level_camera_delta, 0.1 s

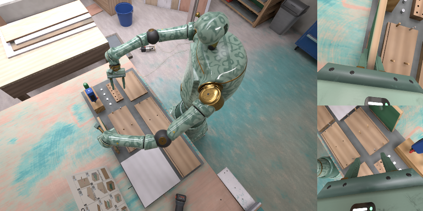R -226 970 616, 9 82 -56, -99 0 -14, 60. L -289 1080 335, -28 87 42, 83 -1 56, 16. Base. Camera 1183, 3 89 45, 100 -4 0

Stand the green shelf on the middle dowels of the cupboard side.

R501502496 L500497500500500500484 B500500500
